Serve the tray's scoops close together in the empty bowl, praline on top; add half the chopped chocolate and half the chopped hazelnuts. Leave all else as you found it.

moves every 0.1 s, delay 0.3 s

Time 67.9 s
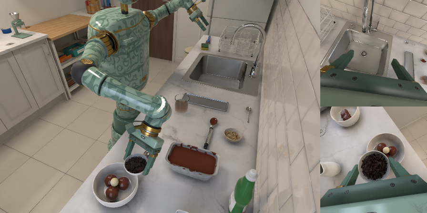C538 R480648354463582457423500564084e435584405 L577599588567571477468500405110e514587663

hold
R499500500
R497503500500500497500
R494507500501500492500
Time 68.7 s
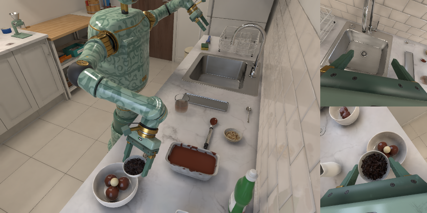C538 R478650353470585457423505564084e432585405 L577599588567571477468500405110e514587663

R498501500503500482500
R499499500503500482500
R499499500503500482500
R498499500503500482500
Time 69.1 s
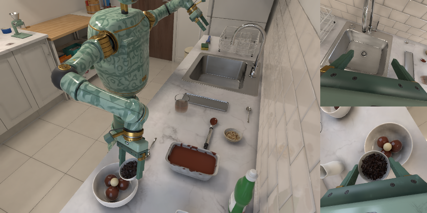C538 R475653353493592461427522565084e416589406 L577599588567571477468500405110e514587663

R497499500503500482500
R497499500503500483500
R497499500504500483500
R497499500504500482500e479511511
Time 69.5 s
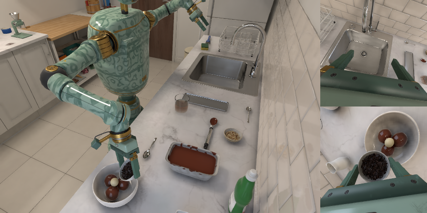C538 R475653353518592465435538566084e405592409 L577599588567571477468500405110e514587663

R496499500503500482500
R496500500503499482500
R496500500503500482500
R495500499503500483500
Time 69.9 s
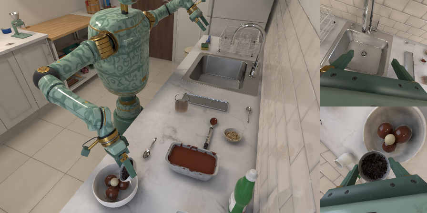C538 R473653353542586470447550569084e395595413 L577600588567571477468500405110e514587663

R496501500502500486500
R496500499501500490500
R491499499501500493500
R489499499501500495500
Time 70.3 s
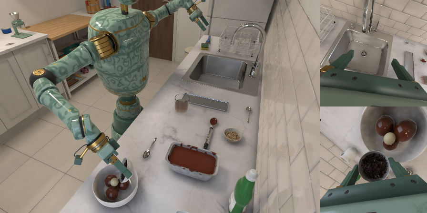C538 R472653352562574474461559571084e388599417 L577599588567571477468500405110e514588663

R503499501501500496500
R517499503501500496500e507503496
R504499501501500496500e500508502
R484498498500500496500
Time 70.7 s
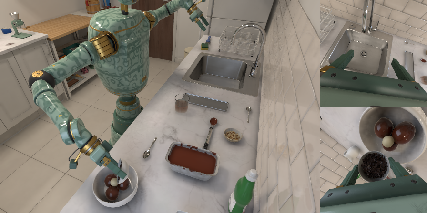C538 R469654352570567475467561572084e384603420 L577599588567571477468500405110e514588663

R493499500501500496500
R513498502501500495500
R504499500501500496500
R484499498501500496500
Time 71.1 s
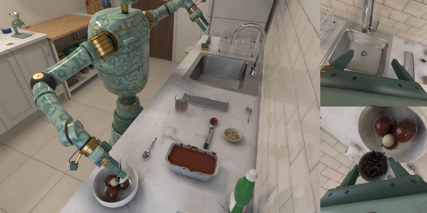C538 R468653352573563475471562573084e384605421 L577599588567571477467500405110e514587663

R493498500500500495500
R512498503500500496500
R504499501500500498500
R486500497
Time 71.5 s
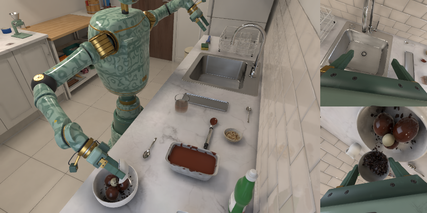C538 R468653352577559476475563574084e383607422 L577600588567571477468500405110e514587663

R495500500e499505502
R515499503
R512499502
R496500500
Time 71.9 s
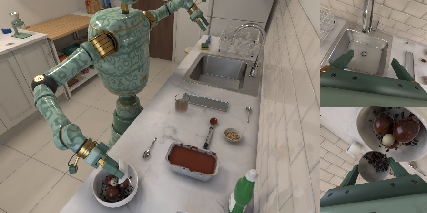C538 R468653351579556476477564574084e383609422 L577600588567571477468500405110e514587663

R490499499
hold
hold
hold
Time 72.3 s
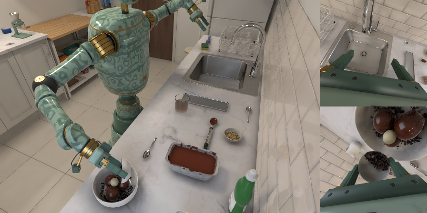C538 R470653352579557476477564574084e384609422 L577600588567571477468500405110e514587663

hold
hold
hold
hold
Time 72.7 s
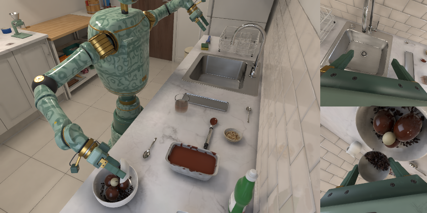C538 R470653352579557476477564574084e383609422 L577599588567571477468500405110e513587663

hold
hold
hold
hold
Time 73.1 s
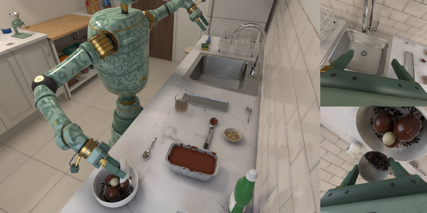C538 R470653352579557476477564574084e383609422 L577599588567571477468500405110e513587663

R493500499501500499500
R489500498501499498500
R503499500500499497500
R518498503500500497500
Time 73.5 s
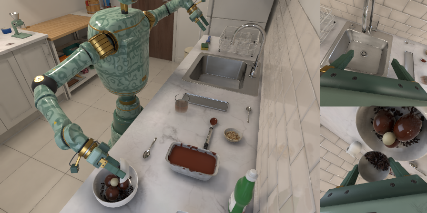C538 R469653352579556476477563574084e383609422 L577599588567571477468500405110e514587663

R505499501
R485500498
R494500500e498505503
R515499503
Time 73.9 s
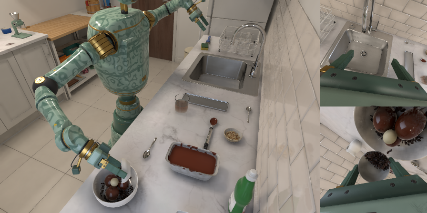C538 R472653352581554477479564574084e384610422 L577599588567571477468500405110e513587663

R512499502
R496499500
R490499499
hold
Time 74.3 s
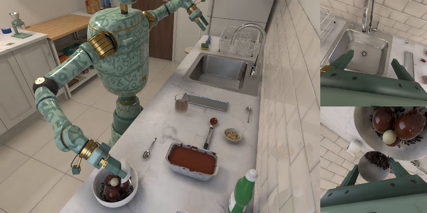C538 R472653352581554477479564574084e384611422 L577599588567571477468500405110e514587663

hold
hold
hold
hold
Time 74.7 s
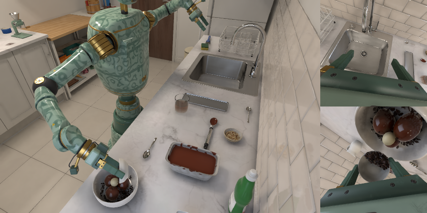C538 R469653352581554477479564574084e383611423 L576599588567571477468500405110e514587663

hold
hold
hold
R500500500499500504500
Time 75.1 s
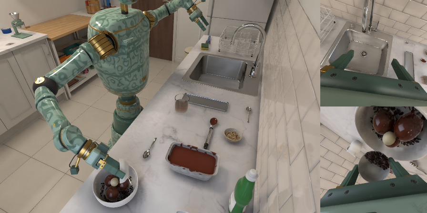C538 R469653352581554477479564574084e383611423 L577599588567571477468500405110e514587663

R501501501499500508500
R503501501498500513500
R505501501497500516500
R506500501496500518500
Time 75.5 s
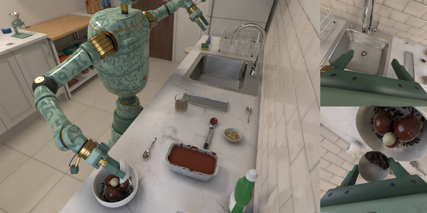C538 R470653352579557477476563574084e383610422 L577599588567571477468500405110e514587663

R505499501497500518500
R504499501497500518500
R504499501497500518500
R504499501497500518500
